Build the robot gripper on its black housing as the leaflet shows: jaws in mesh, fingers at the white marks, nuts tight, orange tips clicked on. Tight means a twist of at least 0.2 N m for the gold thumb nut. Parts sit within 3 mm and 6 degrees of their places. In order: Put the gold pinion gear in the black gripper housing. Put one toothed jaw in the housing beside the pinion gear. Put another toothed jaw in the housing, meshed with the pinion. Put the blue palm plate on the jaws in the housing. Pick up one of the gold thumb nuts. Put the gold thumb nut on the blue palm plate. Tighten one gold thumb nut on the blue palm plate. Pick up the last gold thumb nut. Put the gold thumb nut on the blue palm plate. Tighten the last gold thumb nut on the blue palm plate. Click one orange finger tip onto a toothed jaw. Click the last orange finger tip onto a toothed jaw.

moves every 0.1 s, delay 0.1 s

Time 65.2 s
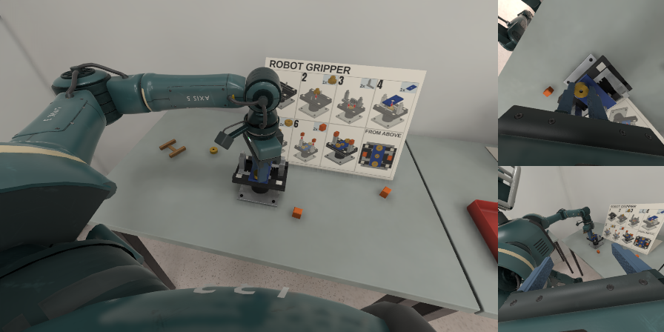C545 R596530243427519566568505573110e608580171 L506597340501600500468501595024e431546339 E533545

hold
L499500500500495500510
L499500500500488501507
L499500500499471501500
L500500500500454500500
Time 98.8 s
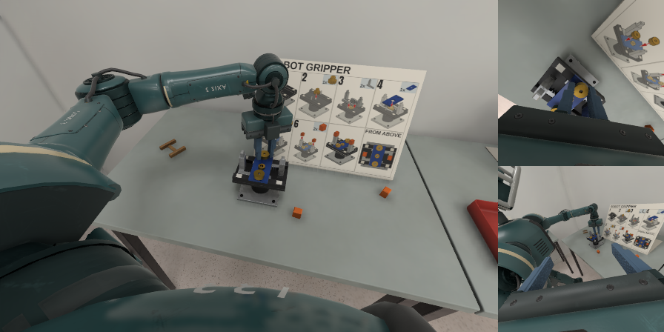C545 R596530243427519566568505573110e608580171 L510597358500600499595500531024e438549340 E533545

L500500500500557500500
L500500500500557500500
L500500500500558500500
L500500500500557500500
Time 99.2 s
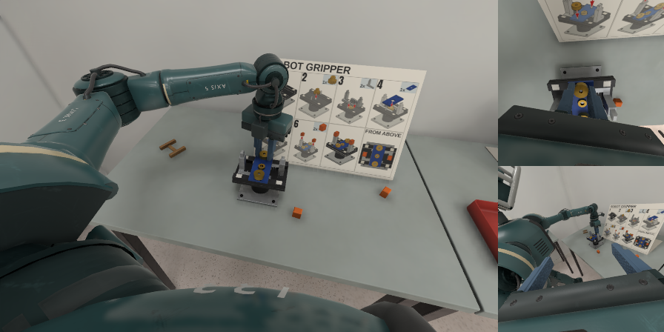C545 R596530243427519566568505573110e608580171 L510597358500600499581500442024e438547340 E533545

L500500500500557500500
L500500500500557500500
L500500500500557500500
L500500500500558500500
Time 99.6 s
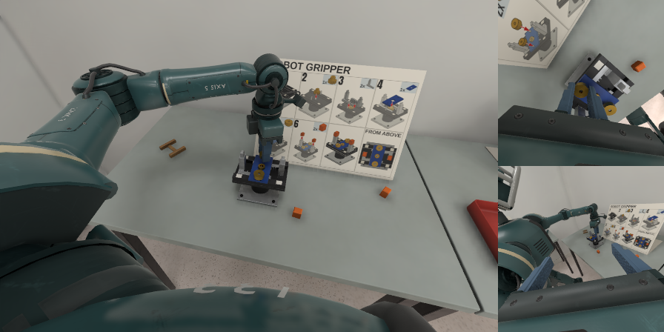C545 R596530243427519566568505573110e608580171 L510597358500600500511500401024e438547340 E533545

L500500500500557500500
L500499500500557500500
L500499500500557500500
L500499500500557500500
